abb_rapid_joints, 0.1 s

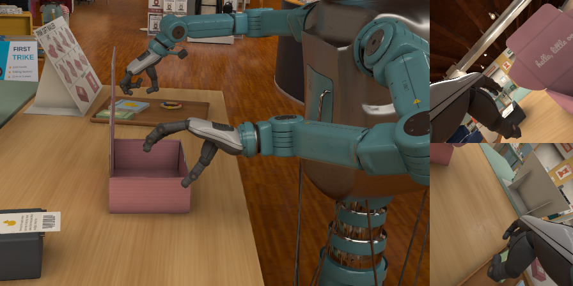R joints 73 74 -67 97 70 -54 7, 547 -435 886, -1 -15 -99, 96 27 -5, 25, tips 17 19 106, 16 75 108, 7 44 74. L joints 34 74 -55 137 -29 -57 96, 506 274 933, 70 -4 -71, -71 3 -71, 85, tips 15 3 125, 21 -97 125, 4 -97 126. Torso joints 247. Base. Camera 585 1303 1310, -15 -94 -31, -99 14 6
T_ROB_R: MoveAbsJ [72.8,74.2,-67.4,97.0,70.2,-53.9,7.4], vmax, fine, tool0;
T_ROB_R: g_MoveTo 24.9;
T_ROB_R: Set_thumb [16.7,19.3,106.2];
T_ROB_R: Set_index [16.3,74.6,107.7];
T_ROB_R: Set_middle [6.6,43.9,73.7];
T_ROB_L: MoveAbsJ [33.5,74.4,-55.0,137.4,-28.8,-56.6,95.6], vmax, fine, tool0;
T_ROB_L: g_MoveTo 85.2;
T_ROB_L: Set_thumb [15.0,3.2,124.6];
T_ROB_L: Set_index [20.6,-97.0,125.4];
T_ROB_L: Set_middle [3.9,-97.0,125.6];
Set_torso [247.1];
Set_base [0.0,0.0,0.0];

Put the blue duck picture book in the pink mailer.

T_ROB_R: MoveAbsJ [71.6,74.5,-66.7,90.8,67.0,-53.0,11.3], vmax, fine, tool0;
T_ROB_R: g_MoveTo 24.5;
T_ROB_R: Set_thumb [16.6,19.4,106.1];
T_ROB_R: Set_index [16.3,74.6,107.6];
T_ROB_R: Set_middle [6.6,44.0,73.7];
T_ROB_L: g_MoveTo 85.5;
T_ROB_L: Set_thumb [15.1,4.1,124.6];
T_ROB_L: Set_index [21.1,-97.3,125.5];
T_ROB_L: Set_middle [3.9,-97.2,125.6];
